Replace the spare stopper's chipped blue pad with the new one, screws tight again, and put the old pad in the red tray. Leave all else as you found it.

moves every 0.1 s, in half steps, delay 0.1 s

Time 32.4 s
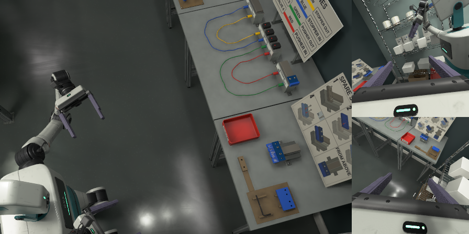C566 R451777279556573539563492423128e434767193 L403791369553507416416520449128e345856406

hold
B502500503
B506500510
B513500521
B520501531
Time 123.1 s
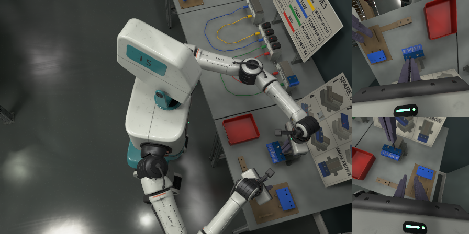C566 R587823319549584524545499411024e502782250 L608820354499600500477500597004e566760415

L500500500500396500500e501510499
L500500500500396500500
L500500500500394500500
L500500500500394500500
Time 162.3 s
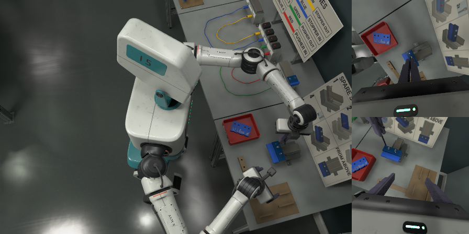C566 R588823320549584525545500411108e504776250 L605816363499600501600501494004e569760427

R497500494 L503508494
L501504499
hold
hold
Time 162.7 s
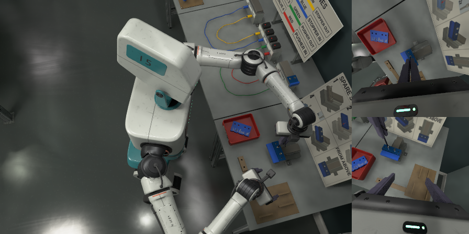C566 R587823319549584525545500411108e502776249 L606818362500600500600500494004e568761426

hold
L500502500
L500506500
L500510500
L500510500
hold
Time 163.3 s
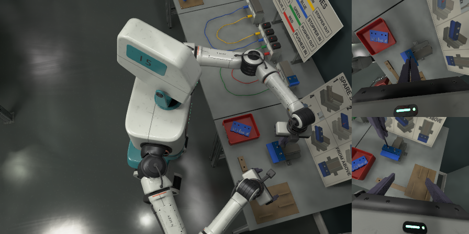C566 R587823319548584525545500411108e502776249 L606819362500600500600500494004e569762426

hold
R500502500 L500498500
L500494500501502501500
L500494500501516501500
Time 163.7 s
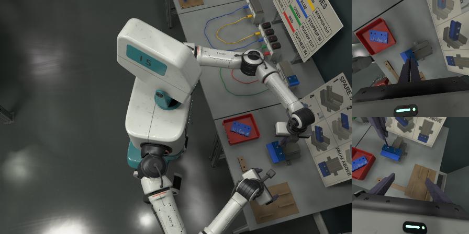C566 R587824319548584525545500411108e502776249 L606819362500600500600500494004e569762426

L499498499500530500500
L500504500500522500500
L501508501
hold
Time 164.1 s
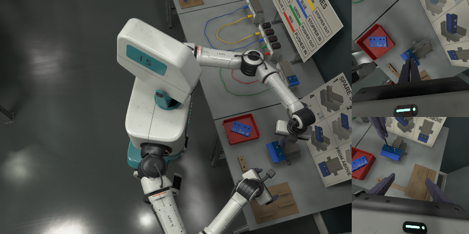C566 R587824319548584525545500411108e502776249 L606819362500600500598500479004e568762426

L500504500
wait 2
L500498500
L500494500500494500500
L500494500500466500500
L500498500500440500500
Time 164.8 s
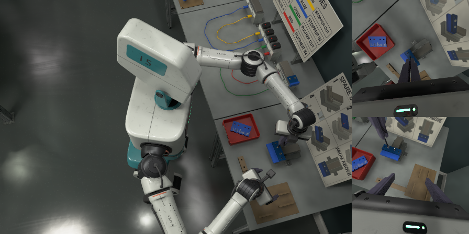C566 R587824319548584525545500411108e502776249 L606819362500600500598500481004e568761426

L500504500500456500500
L500508500
L500506500
hold
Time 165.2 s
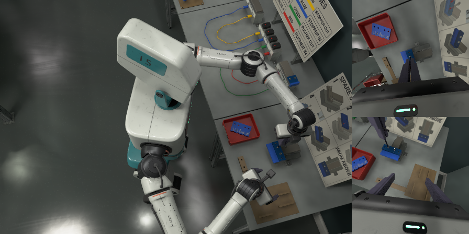C566 R587824319548584525545500411108e502776249 L606819362500600500600500510004e568762426

hold
L500500500500544500500
L500500500499590501500
L500500500499604501500
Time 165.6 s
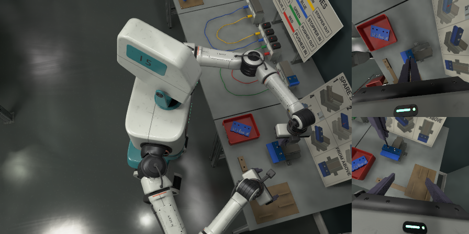C566 R587824319548584525545500411108e502776249 L606820362500600500600500496004e568762426

L497500500500604500500
L499500501500604500500
L499500501500604500500
L499500501500604500500
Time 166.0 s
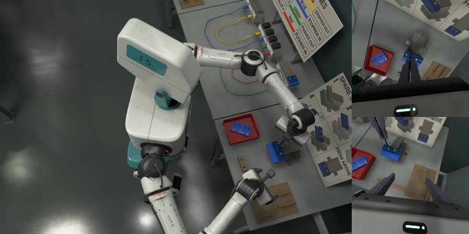C566 R587824319548584525545500411108e502776249 L606820362500600500566500425004e568762426

L499500501500606500500
L500500500501606501500
L500500500501604501500
L499500501500604500500
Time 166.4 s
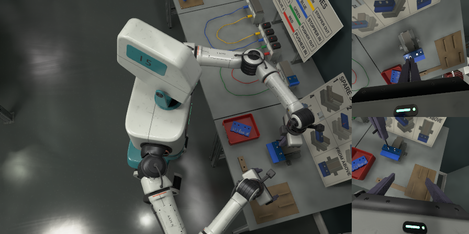C566 R587824319548584525545500411108e502776249 L606820362500600500491500400004e569761426

L500500503499606501500
L500500503499606501500
L499500501500604500500
L499500501501604499500
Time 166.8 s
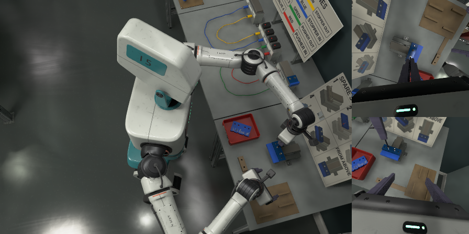C566 R587824319548584525545500411108e502776249 L606820362500600499421499438004e569761427

L500500500503606500500
L501500501501606501500
L500500500501604501500
L501500501500604500500
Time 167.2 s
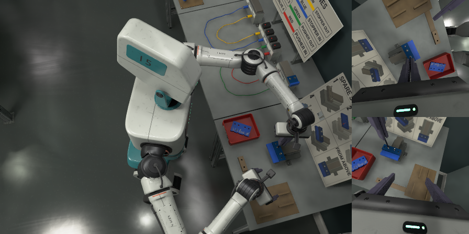C566 R587824319548584525545500411108e502776249 L606820362500600500401500515004e569761427

L500500500500606500500
L500500500500606500500
L500500500501604499500
L500500500501604499500
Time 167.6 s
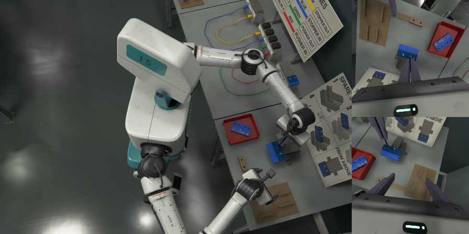C566 R587824319548584525545500411108e502776249 L606820362500600500443500582004e569761427

L500500500500604500500
L501500499501604501500
L501500499501606501500
L500500500500606500500
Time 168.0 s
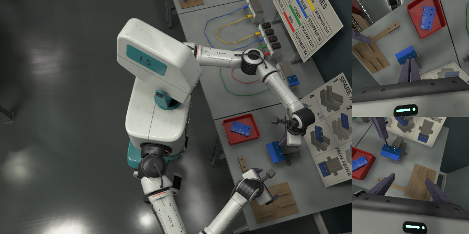C566 R587824319548584525545500411108e502776249 L606820362500600500519500598004e568760426

L499500501499596499500
L499494501499554499500
L500490500500502500500
L500490500501450501500
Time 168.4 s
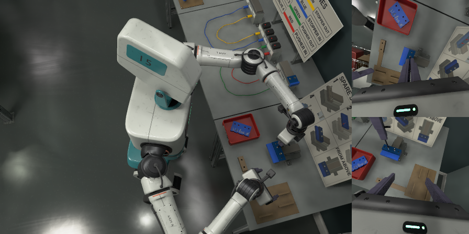C566 R587824319548584525545500411108e502776249 L606820362500600500574500567004e569760427

L499496499500412500500
L500500500500398500500
L501500501500398500500
L500500500500396500500
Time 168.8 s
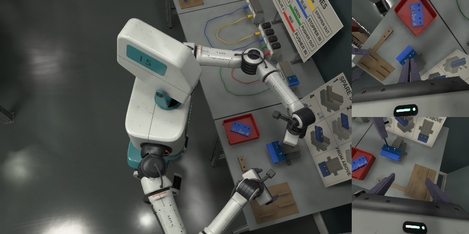C566 R587824319548584525545500411108e502776249 L606818362500600500527500596004e568759426

L500500500500396500500
L500500500500396500500
L500500500500396500500
L500500500500396500500
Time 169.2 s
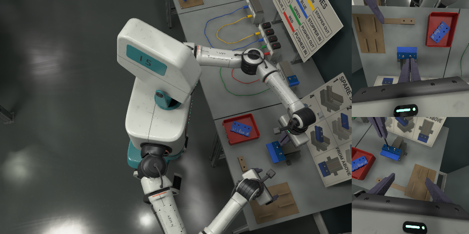C566 R587824319548584525545500411108e502776249 L606818362500600500449500586004e568759426

L499500501499396499500
L499500501499394499500
L500500500500394500500
L499500499500396500500e500506497
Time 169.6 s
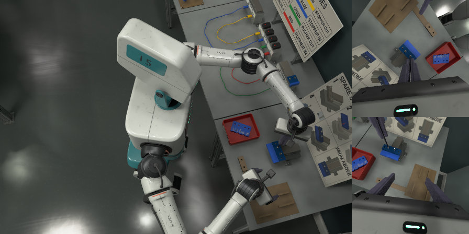C566 R587824319548584525545500411108e502776249 L606818362500600500403500523004e568759427

L499500499500396500500
L500500500500396500500
L500498500500396500500
L500498500500396500500
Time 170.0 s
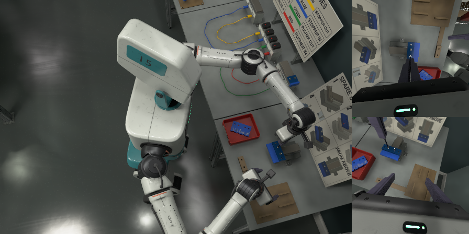C566 R587824319548584525545500411108e502777249 L606819362500600500416500445004e568760426

L500500500500394500500
L500500500500394500500
L500500500500396500500
L500500500500396500500
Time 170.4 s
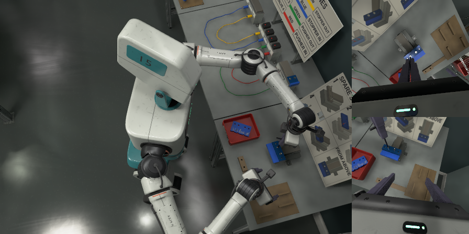C566 R587824319548584525545500411108e502777249 L606818362500600500482500402004e568760427

L500500500500396500500
L500500500500396500500
L501500499501394501500
L501502499501394501500
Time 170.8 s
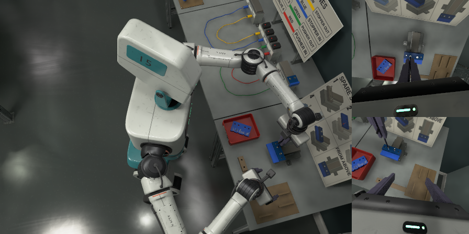C566 R587824319548584525545500411108e502777249 L606818362500600499559500419004e569760427

L499504499501404499500
L499506501501440499500e501512499
L500508500
L500508500
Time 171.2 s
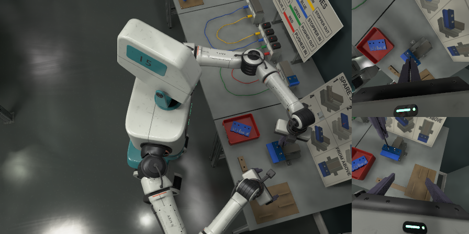C566 R587824319548584525545500411108e502776249 L606819362500600500596500473004e568761426

hold
L500500500499500501500
hold
L500500500500506500500
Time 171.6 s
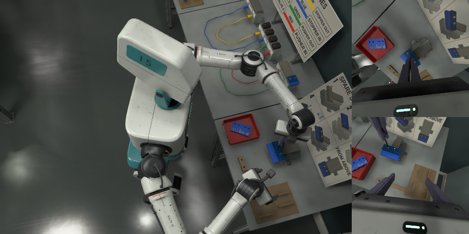C566 R587824319548584525545500411108e502776249 L606820362500600500596500474004e568762426

L499500501500544500500
L499500501500586500500
L499500501500604500500
L499500501500606500500
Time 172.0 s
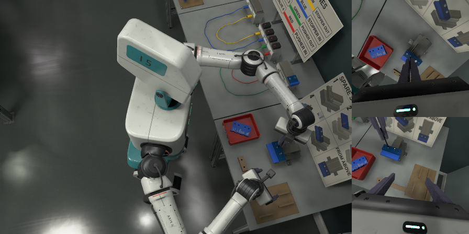C566 R587824319548584525545500411108e502776249 L606820362500600500582500443004e569762426

L500500500501606501500
L500500500501604501500
L499500501500604500500
L499500501500606500500
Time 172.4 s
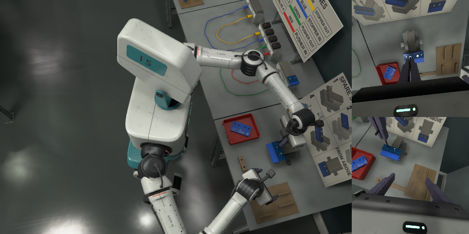C566 R587824319548584525545500411108e502776249 L606820362500600500515500401004e568762426

L499500501500606500500
L499500501500606500500
L500500500501606501500
L500500500501606501500
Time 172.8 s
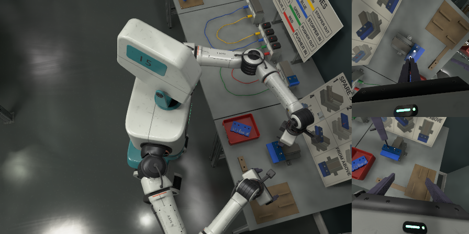C566 R587824319548584525545500411108e502776249 L606820362501600500438500422004e569761427

L500500500501606501500
L499500501500606500500
L499500501500606500500
L500500500501606501500
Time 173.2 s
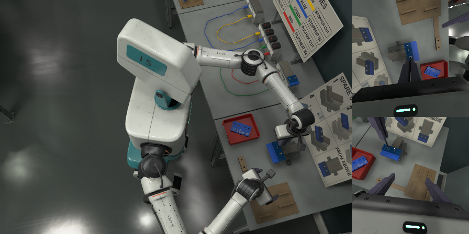C566 R587824319548584525545500411108e502776249 L606820362500600500400500492004e569761427

L500500500501606501500
L500500500500606500500
L501500501499604501500
L501500501500604503500
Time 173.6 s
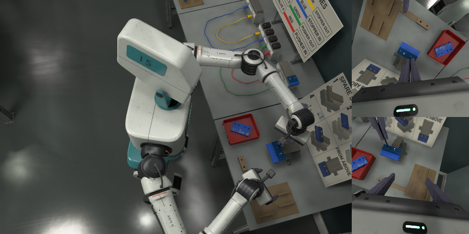C566 R587824319548584525545500411108e502776249 L606820362500600500426500568004e569761427

L500500500500606500500
L500500500501606499500
L499500499501606499500
L500500500500606500500
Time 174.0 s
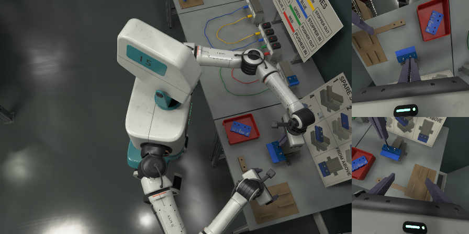C566 R587824319548584525545500411108e502776249 L606820362500600500498500600004e568761426

L500500500500606500500
L500498500500598500500
L500492500500554500500
L500488500500502500500
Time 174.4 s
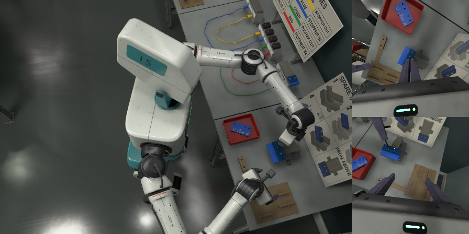C566 R587824319548584525545500411108e502776249 L606820362500600500570500571004e569761427

L500490500500450500500
L500496500500414500500
L500500500500400500500
L500500500500396500500
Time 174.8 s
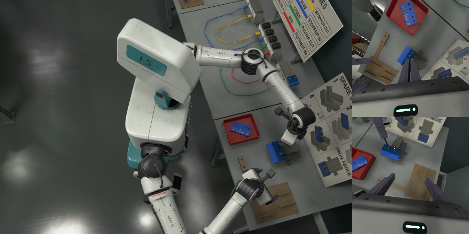C566 R587824319548584525545500411108e502776249 L606819362500600500546500589004e568760426

L500500500500396500500
L500500500500396500500
L500500500500396500500
L500500500500396500500
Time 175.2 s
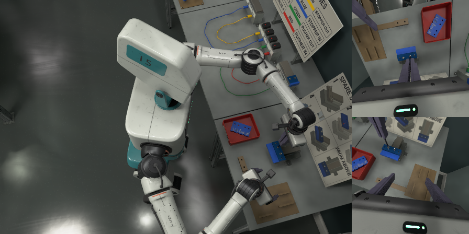C566 R587824319548584525545500411108e502776249 L606819362500600500468500595004e568759426

L500500500500394500500
L500500500500394500500
L499500501499396499500
L499500501499396499500
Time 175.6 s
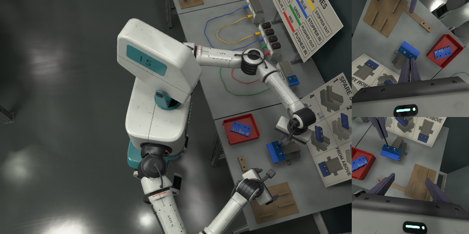C566 R587824319548584525545500411108e502776249 L606819362500600500409500542004e568759426

L500500500500396500500
L499500499500396500500
L499500499500394500500
L500500500500394500500
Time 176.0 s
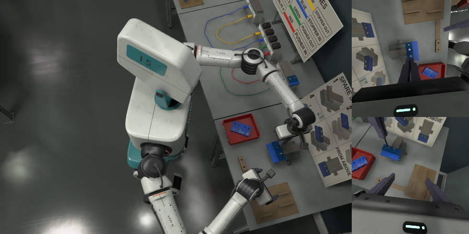C566 R587824319548584525545500411108e502776249 L606819362500600500407500463004e568759427

L500500500500396500500
L500500500500396500500e500508503
L500498500500396500500
L500500500500396500500
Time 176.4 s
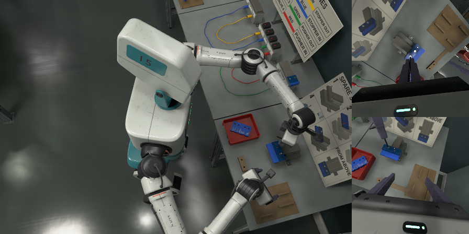C566 R587824319548584525545500411108e502776249 L606819362500600500463500407004e568760427

L500502500500394500500
L500500500500394500500
L500500500501396501500
L500500500501396501500
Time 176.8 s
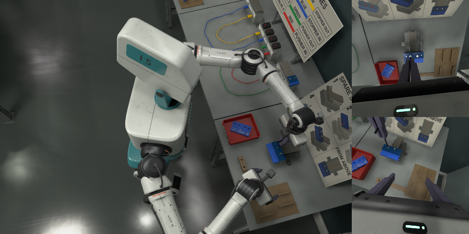C566 R587824319548584525545500411108e502776249 L606819362500600499542500409004e569760427

L499502499501396499500
L500504500501402499500
L500506500500440500500
L501508501499480501500
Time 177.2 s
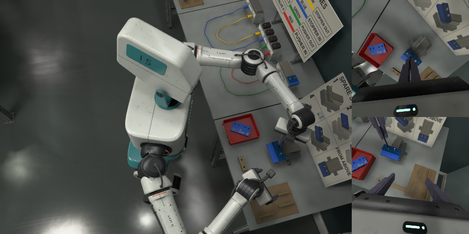C566 R587824319548584525545500411108e502776249 L606819362500600500594500465004e568761426

L501506501
hold
hold
L497500500501546499500
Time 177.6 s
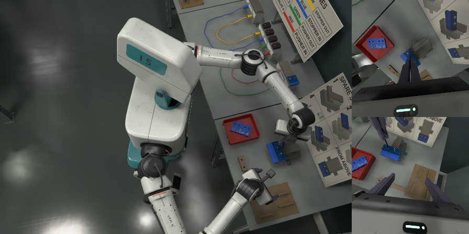C566 R587824319548584525545500411108e502776249 L606820362500600499597500474004e569761427

L497500500501590499500
L500500500501604501500
L500500500500606503500
L499500501500606500500
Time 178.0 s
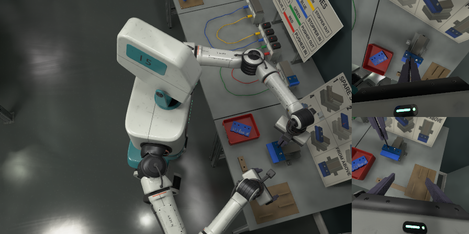C566 R587824319548584525545500411108e502776249 L606820362500600500569500427004e569761426

L499500501500606500500
L500500500501606501500
L500500500501606501500
L499500501500606500500
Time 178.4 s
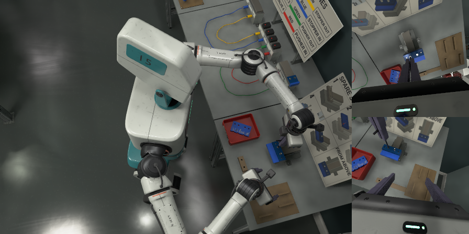C566 R587824319548584525545500411108e502776249 L606820362500600500494500400004e569761426

L500500503499606501500
L501500501500606503500
L500500500501604501500
L499500501501604499500
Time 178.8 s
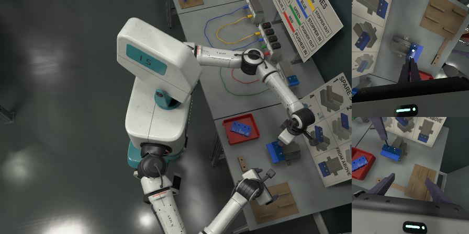C566 R587824319548584525545500411108e502776249 L606820362499600500423499437004e569761426

L499500501500606500500
L500500503499606501500
L499500501500606500500
L501500501500606500500
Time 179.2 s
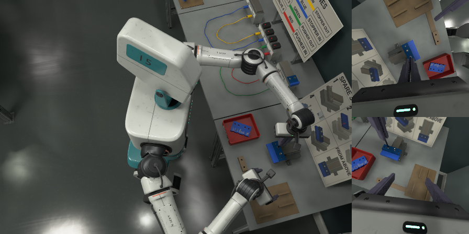C566 R587824319548584525545500411108e502776249 L606820362500600499401500513004e569760427

L501500501501606501500
L500500500503606500500
L500500500501606499500
L500500500500606500500
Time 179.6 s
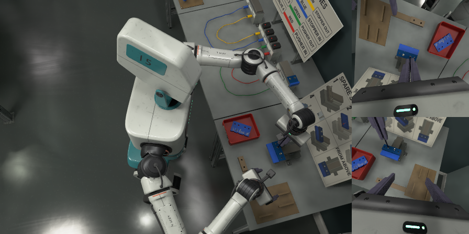C566 R587824319548584525545500411108e502776249 L606820362500600500442500581004e569760427

L500500500500604500500
L500500500500604500500
L500500500500606500500
L501500499501606501500
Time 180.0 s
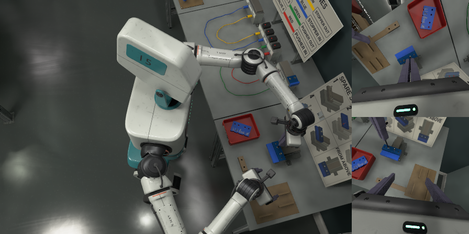C566 R587824319548584525545500411108e502776249 L606820362500600500519500598004e569760427

L500498500500598500500
L499494499501554499500
L500488500500502500500
L500490500500452500500
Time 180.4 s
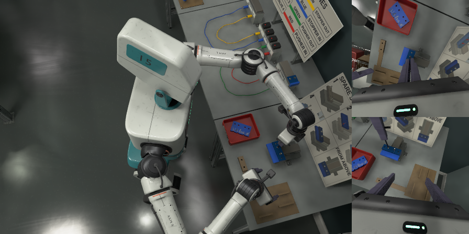C566 R587824319548584525545500411108e502776249 L606820362500600500574500567004e568760426

L499496501499414499500
L500500500500398500500
L500500500500396500500
L500500500500396500500
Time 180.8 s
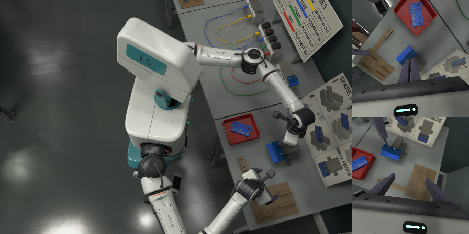C566 R587824319548584525545500411108e502776249 L606819362500600500527500596004e568759426

L500500500500396500500
L500500500500396500500
L500500500500396500500
L500500500499396499500
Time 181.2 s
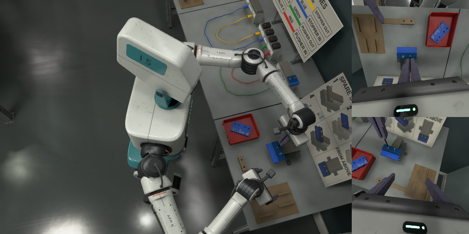C566 R587824319548584525545500411108e502776249 L606819362500600500450499586004e568759426

L500500500499394499500
L500500500500394500500
L499500501500396500500e501508499
L499500499500396500500
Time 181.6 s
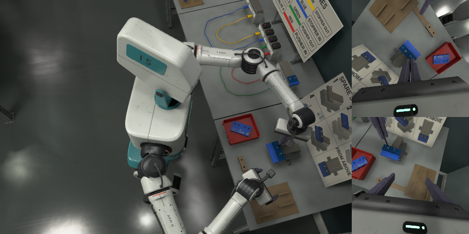C566 R587824319548584525545500411108e502776249 L606819362500600500403500523004e568759427

L500500500500396500500
L500500500500396500500
L500500500500394500500
L500500500500394500500
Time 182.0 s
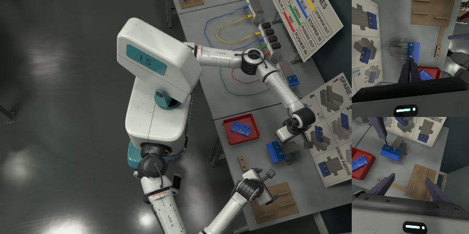C566 R587824319548584525545500411108e502776249 L606819362500600500416500445004e568760426

L500500500500396500500
L500500500500396500500
L500500500500396500500
L500500500500396500500
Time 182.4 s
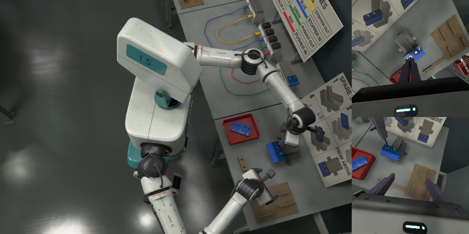C566 R587824319548584525545500411108e502776249 L606819362500600500482500402004e569760427

L500500500500394500500
L499500499500394500500
L500500500501396501500
L500502500501396501500
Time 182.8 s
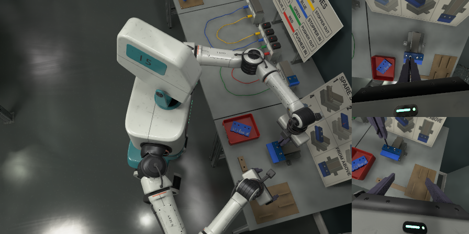C566 R587824319548584525545500411108e502776249 L606819362500600500559500419004e569760427

L500504500500402500500
L499506499501440499500
L500508500500480500500
L500506500
